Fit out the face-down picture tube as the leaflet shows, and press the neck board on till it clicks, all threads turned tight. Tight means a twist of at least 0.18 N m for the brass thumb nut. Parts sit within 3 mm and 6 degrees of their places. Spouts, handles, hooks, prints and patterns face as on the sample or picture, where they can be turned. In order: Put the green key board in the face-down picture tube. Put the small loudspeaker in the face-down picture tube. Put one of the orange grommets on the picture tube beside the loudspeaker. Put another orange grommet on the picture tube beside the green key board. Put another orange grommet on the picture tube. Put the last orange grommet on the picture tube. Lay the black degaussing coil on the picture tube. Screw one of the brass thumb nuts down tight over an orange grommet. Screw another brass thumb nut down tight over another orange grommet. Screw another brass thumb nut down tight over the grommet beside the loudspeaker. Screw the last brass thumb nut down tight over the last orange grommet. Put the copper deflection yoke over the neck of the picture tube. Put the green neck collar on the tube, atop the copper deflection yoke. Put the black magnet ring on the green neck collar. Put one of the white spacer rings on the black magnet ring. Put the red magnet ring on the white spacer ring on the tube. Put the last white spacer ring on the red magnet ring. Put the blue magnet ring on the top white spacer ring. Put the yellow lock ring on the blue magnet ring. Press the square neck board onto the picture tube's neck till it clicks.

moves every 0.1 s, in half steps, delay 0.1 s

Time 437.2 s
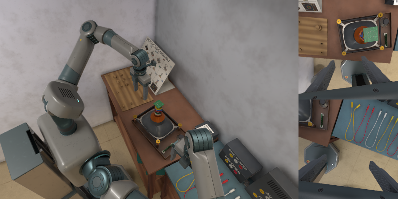C549 R539693318500600500563500423128e546665244 L489704435500600500564500423080e419632485

hold
hold
hold
hold
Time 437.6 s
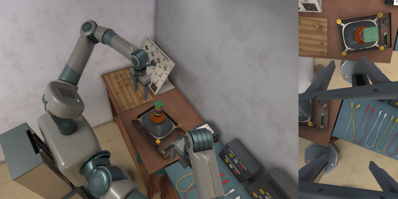C549 R539693318500600500563500423128e546665244 L489704435500600500564500423080e419632485

done
